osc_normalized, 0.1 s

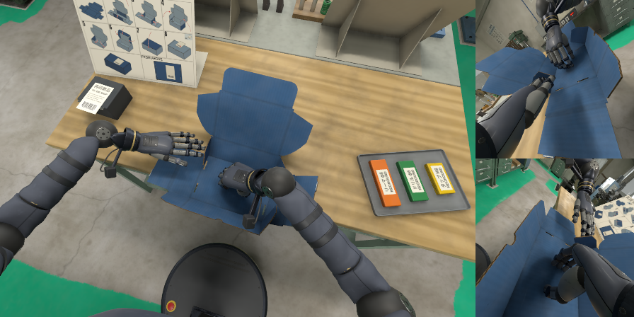R 416 2 867, 0 0 -100, 22 98 0, 42, tips 15 18 124, 21 75 125, 4 75 125, -12 76 122, -28 78 109. L 462 215 866, 9 -24 -97, -33 91 -25, 29, tips 56 -104 74, 27 -144 96, 3 -153 102, -17 -145 97, -40 -122 86. Base. Camera 254 -60 1527, 37 11 -92, 28 -96 -1

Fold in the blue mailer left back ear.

[0.000, 0.000, 0.000, 0.000, 0.000, 0.000, 0.17, 0.000, 0.000, 0.000, 0.000, 0.000, 0.000, 0.000, 0.000, 0.000, 0.000, 0.000, 0.000, 0.000, 0.000, 0.000, -0.021, -0.083, -0.013, -0.004, 0.001, 0.084, 0.38, 0.000, 0.000, 0.000, -0.006, 0.002, 0.010, 0.000, 0.000, 0.000, 0.000, 0.000, 0.000, 0.000, 0.000, 0.000, 0.000, 0.000, 0.000]
